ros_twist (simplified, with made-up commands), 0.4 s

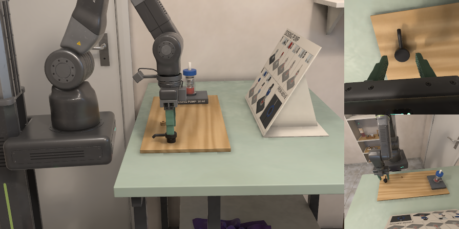R 344 -120 60, 0 1 -100, 14 99 1, 56. Camera 279 -1280 475, 6 95 -31, 100 -7 -3

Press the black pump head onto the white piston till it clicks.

twist: {linear: {x: -0.001, y: -0.002, z: -0.005}, angular: {x: 0.01, y: 0.00, z: 0.00}}
gripper: {position: 0.056}
